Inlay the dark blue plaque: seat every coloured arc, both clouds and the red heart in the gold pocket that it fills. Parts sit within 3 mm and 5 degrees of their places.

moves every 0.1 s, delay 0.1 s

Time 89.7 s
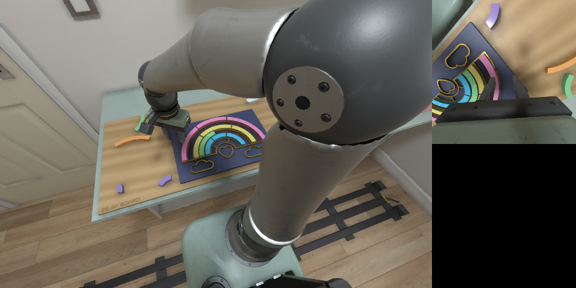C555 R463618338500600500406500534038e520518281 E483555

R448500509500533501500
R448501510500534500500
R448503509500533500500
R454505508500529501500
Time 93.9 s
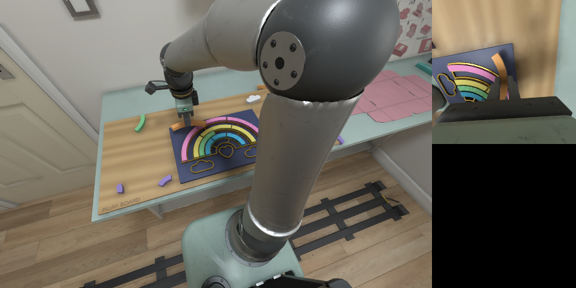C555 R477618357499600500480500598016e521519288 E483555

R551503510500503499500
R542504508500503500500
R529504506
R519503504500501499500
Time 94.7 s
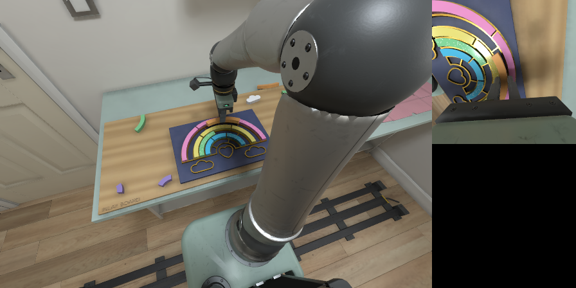C555 R505619362500600500486500599015e525519285 E483555

hold
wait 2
R497505499
R495511499500499500500
R496511499
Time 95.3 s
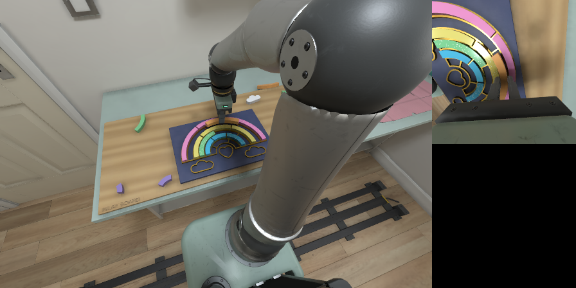C555 R504621362500600500486500599015e525519285 E483555

R499508499
R500504500
hold
hold
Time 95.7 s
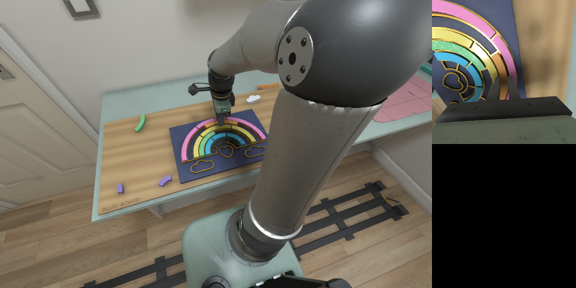C555 R503624362500600500485500599015e525519287 E483555

R500500500500500500510
R500500500500500500507
hold
hold
hold
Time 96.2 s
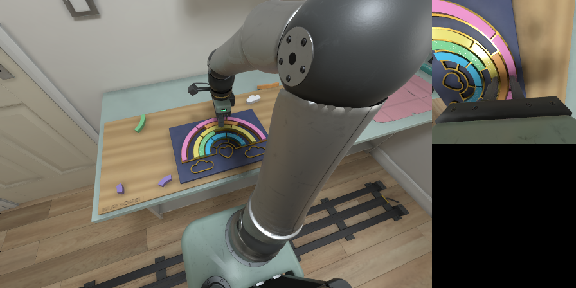C555 R503624362500600500485500599025e525519287 E483555

hold
hold
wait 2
R500490500
R502480500500500500509
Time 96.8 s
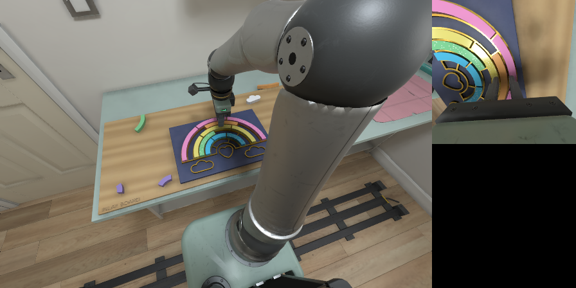C555 R503624362500600500485500599022e525519287 E483555

R512484501500497500500
R524494502500494500500
R539498503500492500500
R549499504500489500500
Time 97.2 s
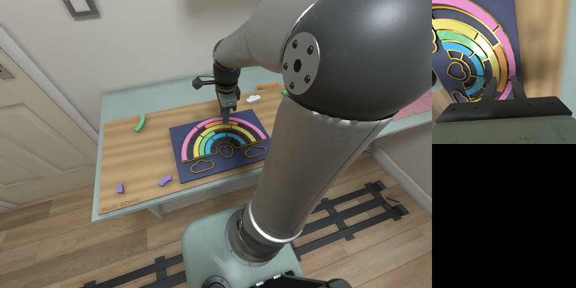C555 R509618362500600500480500598031e525518283 E483555

R556500505500487500500
R559500504500486500500
R560500504500486500500
R560500505500486499500
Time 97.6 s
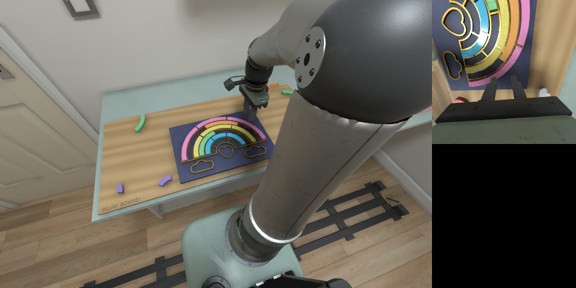C555 R533618364500600500462500593031e528518283 E483555

R560502505500486499500
R559503505500486500500e519503514
R553504504500487500500
R544505503500490499500
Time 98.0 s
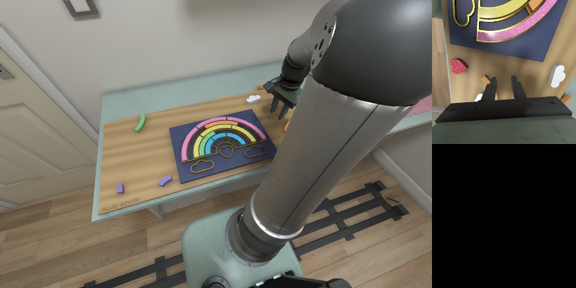C555 R559618366499600500443500582031e535520289 E483555

R529506503500493499500
R518505502500496499500
R509502500500498499500
hold
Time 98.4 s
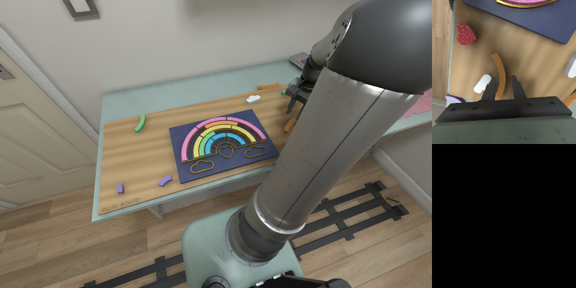C555 R574621367500600500434500575031e541522293 E483555

R500500500
hold
hold
R500509500
R500518500
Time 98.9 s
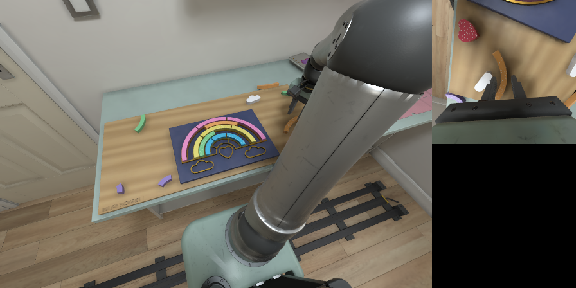C555 R575621367500600500433500575031e541522293 E483555

R500518500
R500512499
R500507499
R500504500
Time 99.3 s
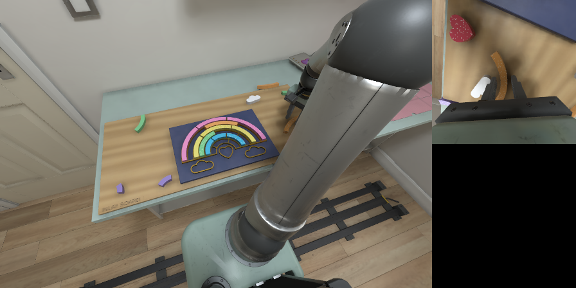C555 R575628367500600500433500575031e543523296 E483555

hold
hold
R500500500500501500468
hold
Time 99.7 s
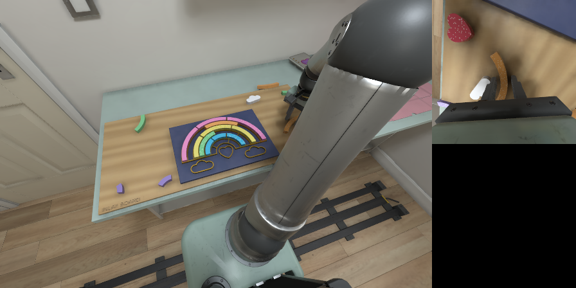C555 R575629367500600500433500575031e543523297 E483555

hold
hold
hold
hold
R500487500
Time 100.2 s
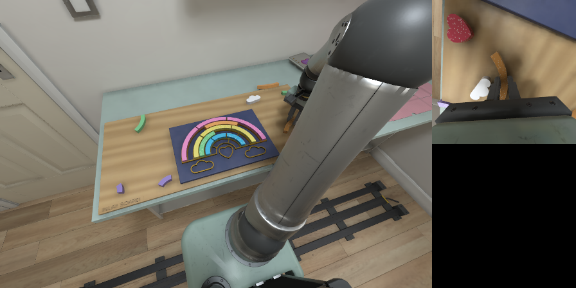C555 R575629367500600500434500575016e543523297 E483555

R498476499500499500500
R488477496500497500500
R477484494500496501500
R463489489500493500500
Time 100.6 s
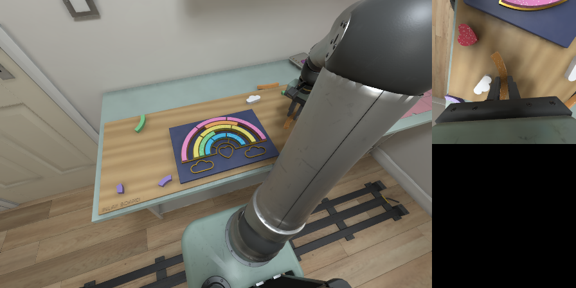C555 R571620366500600500432500573016e540521292 E483555

R451493485500491500500
R444496483500490500500
R442499483500489501500
R441500483500488501500
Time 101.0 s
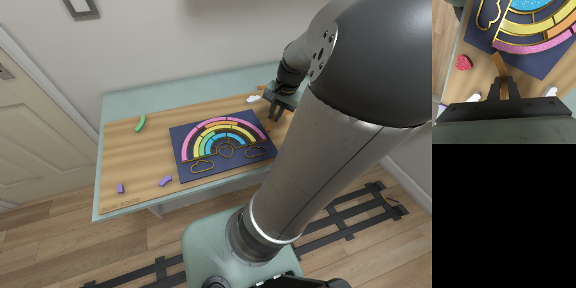C555 R549618359500600500422500563016e531518282 E483555

R441500483499489500500
R441500482499489500500
R441500482500489501500
R441500483500489501500
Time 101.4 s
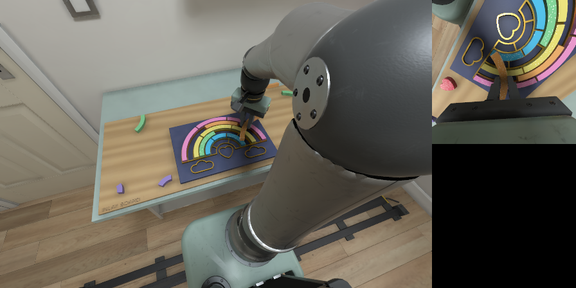C555 R523618352501600500412501548016e524518272 E483555

R441500483500489501500
R441501483500489501500
R442502483500489500500
R448503486500490500500
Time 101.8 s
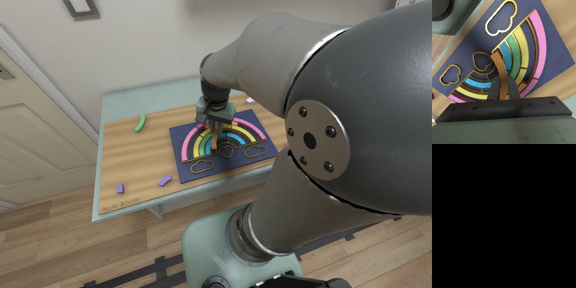C555 R496618344501600500405500533016e522518268 E483555

R457503488500492501500
R470503492499494501500
R482503495499496501500
R492502498
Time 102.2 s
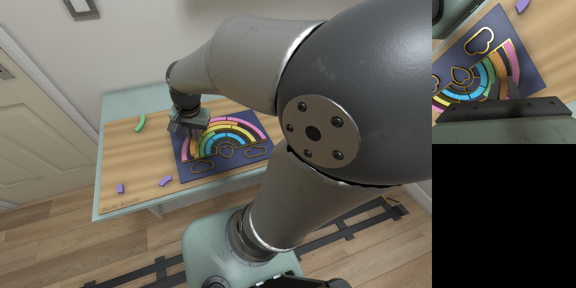C555 R480620339501600500402501521016e521518271 E483555

hold
R500500500
R500500500
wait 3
R499505498
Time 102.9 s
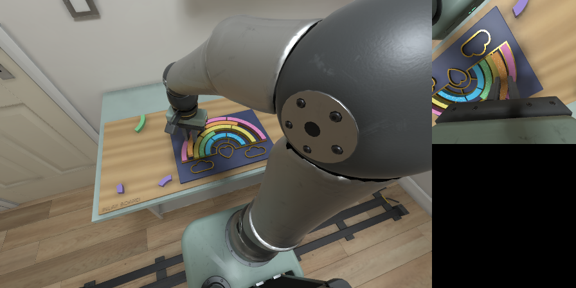C555 R478620339500600500402500521016e521518272 E483555

R499510497
R499510498
R500507499
hold
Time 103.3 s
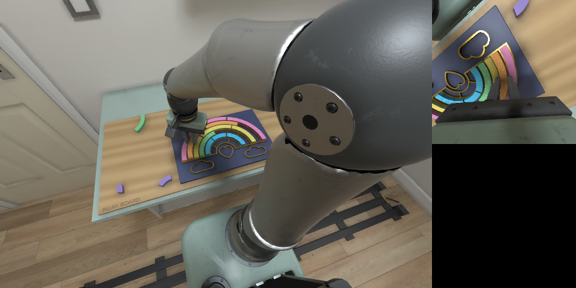C555 R478623338500600500402500521016e521518274 E483555

R500501500
hold
hold
R499500500500500500510
R499500500500500500507
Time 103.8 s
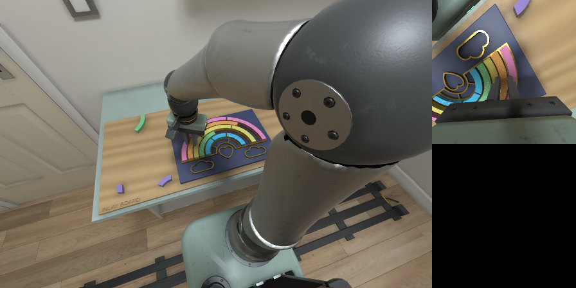C555 R478624338500600500402500521016e521518274 E483555

R500500500
hold
hold
hold
hold
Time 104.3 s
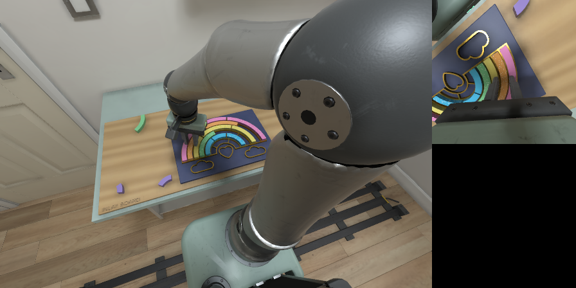C555 R478624338500600500402500521023e521518274 E483555

hold
R500489500
R498480501500500500515
R489485505
R479495512500499500500
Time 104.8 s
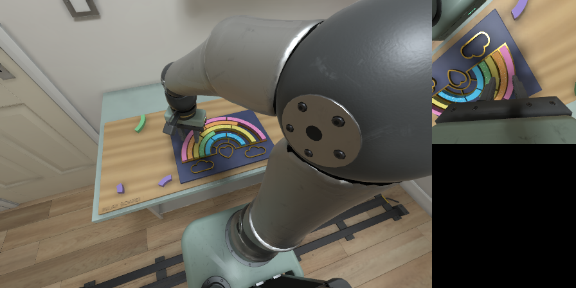C555 R477619339500600500402500521038e521518272 E483555

R466499519500497500500
R455499523500497500500e498508556
R449500526500497500500
R448500528500497500500
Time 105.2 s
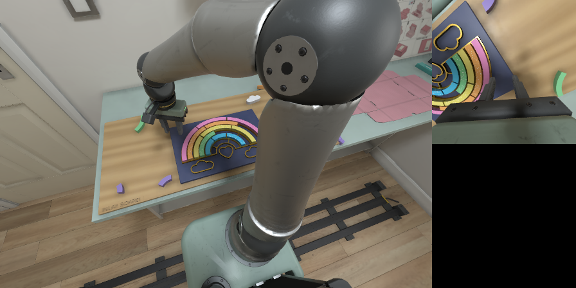C555 R460618347500600500402500517038e520520288 E483555

R445501528500496500500
R447503528501496501500
R453505525501497501500
R461506520500497500500
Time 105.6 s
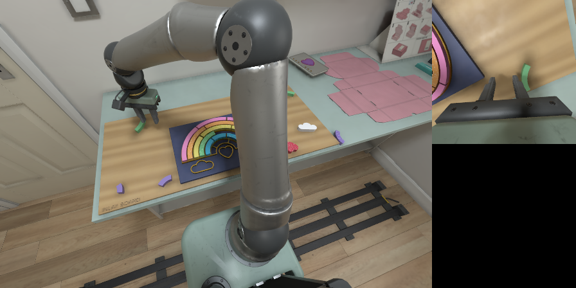C555 R437619360500600500401500512038e512529313 E483555

R472506514
R483505509501499501500
R493502504
R498501501
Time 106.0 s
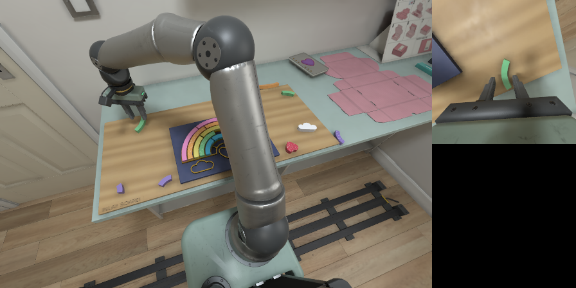C555 R426621366500600500400500509038e502538323 E483555

R500500500
hold
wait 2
R500509501
R501517502500499500500
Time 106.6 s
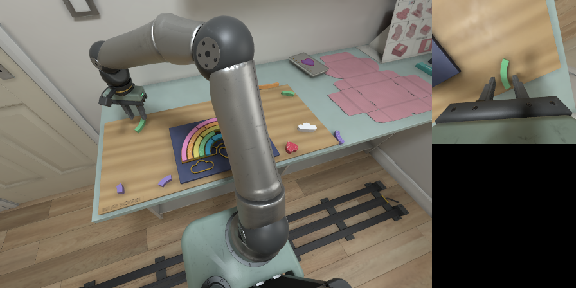C555 R426621366500600500400500509038e502538323 E483555

R501517501
R500511500
R500507500
R500504501
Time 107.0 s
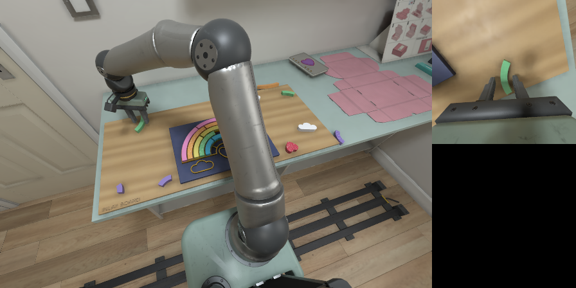C555 R426627366500600500400500508038e501539325 E483555

R500502500
R500501500
hold
R500500500500500500462
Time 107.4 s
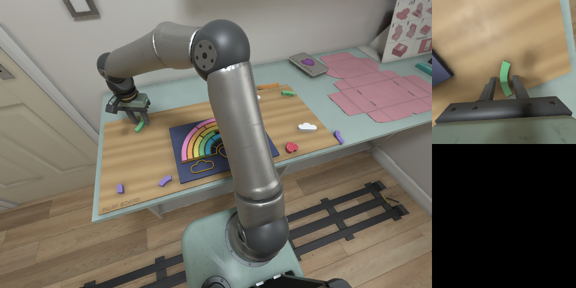C555 R426629366500600500400500508038e501540325 E483555

hold
hold
hold
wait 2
R500487500
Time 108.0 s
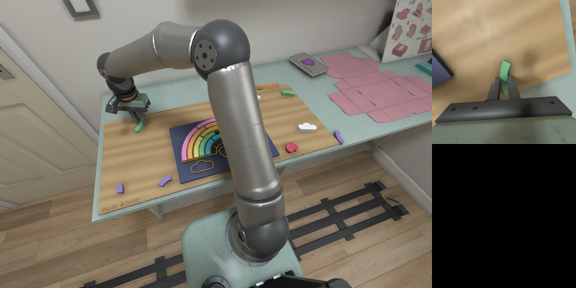C555 R426629366500600500400500508016e501540325 E483555

R502476499e506495495
R511477495
R521484490500499500500
R534489483500492500500
